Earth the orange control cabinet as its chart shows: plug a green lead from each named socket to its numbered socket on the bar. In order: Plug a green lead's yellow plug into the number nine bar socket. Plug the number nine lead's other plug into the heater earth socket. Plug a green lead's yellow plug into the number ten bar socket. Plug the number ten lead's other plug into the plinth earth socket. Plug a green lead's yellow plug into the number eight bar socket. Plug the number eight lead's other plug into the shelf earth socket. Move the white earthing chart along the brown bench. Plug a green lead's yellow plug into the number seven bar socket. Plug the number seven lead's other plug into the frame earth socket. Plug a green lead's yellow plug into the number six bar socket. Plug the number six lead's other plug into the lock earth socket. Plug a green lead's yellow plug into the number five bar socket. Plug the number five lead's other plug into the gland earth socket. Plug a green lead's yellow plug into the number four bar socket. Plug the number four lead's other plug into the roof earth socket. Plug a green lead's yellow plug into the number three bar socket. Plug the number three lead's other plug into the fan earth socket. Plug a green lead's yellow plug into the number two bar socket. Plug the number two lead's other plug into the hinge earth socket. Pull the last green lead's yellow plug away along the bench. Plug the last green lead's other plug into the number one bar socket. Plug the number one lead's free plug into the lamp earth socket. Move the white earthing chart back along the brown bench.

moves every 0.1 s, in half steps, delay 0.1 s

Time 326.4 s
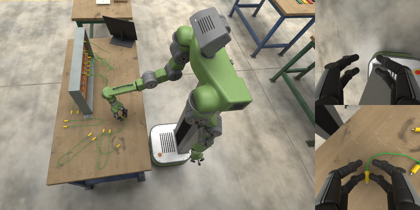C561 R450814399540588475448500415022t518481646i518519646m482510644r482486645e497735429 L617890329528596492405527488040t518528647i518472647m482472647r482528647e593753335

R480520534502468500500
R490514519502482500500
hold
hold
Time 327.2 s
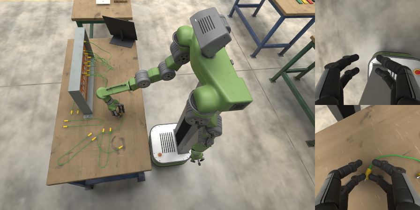C561 R447816404544588483462500407022t518481646i518519646m482509643r482488644e491734428 L617890329528596492405527488040t518528647i518472647m482472647r482528647e593753335

Rt500499500i500501500
Rt500498500i500502500m500502500r500498500
Rt500497500i500503500m500503500r500497500
Rt500495500i500505500m500505501r500495501
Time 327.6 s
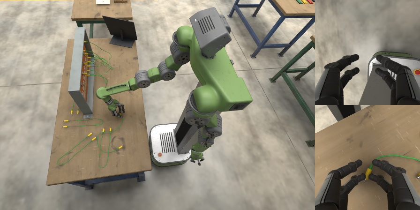C561 R448816404544588483462501407024t518479646i518520646m482511643r482487644e491734428 L617890329528596492405527488040t518528647i518472647m482472647r482528647e593753335

Rm500511503r500490502
Rm500511503r500488503
Rr500493502
Ri500501500m500505501
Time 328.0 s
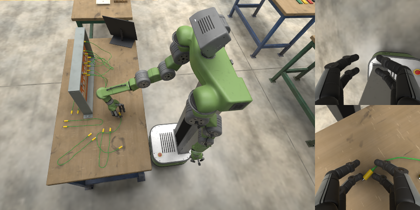C561 R448816404544588483462501408033t518475646i518524646m482521645r482476646e491734428 L617890329528596492405527488040t518528647i518472647m482472647r482528647e593753335

R500494500m500503501
R500486502
R502470502
R502454500e512492503
